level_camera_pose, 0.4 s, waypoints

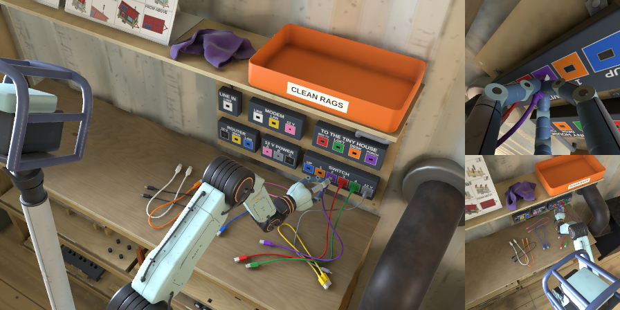R 303 1160 1056, 81 2 59, -22 -92 34, 5, tips 0 -11 145, 5 3 143, -12 8 146. Base. Camera 1298, 0 70 72, 100 0 0
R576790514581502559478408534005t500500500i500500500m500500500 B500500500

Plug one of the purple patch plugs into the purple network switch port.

R576790515581502559478408533000t500510495i493496496m517489489
